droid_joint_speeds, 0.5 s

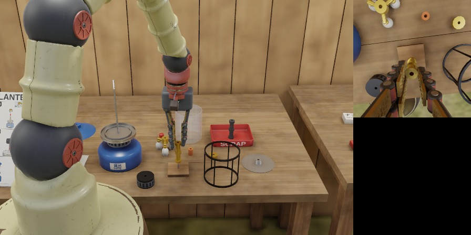R joints 24 20 34 93 0 33 -22, 535 -221 123, 1 0 -100, -4 -100 0, 18. Torso joints 247. Base. Camera -600 -268 825, 88 4 -48, 4 -100 -1

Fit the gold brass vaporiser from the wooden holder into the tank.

[-0.03, -0.27, -0.17, 0.07, 0.00, 0.37, 0.04, 0.92, 0.000, 0.000, 0.000, 0.000]
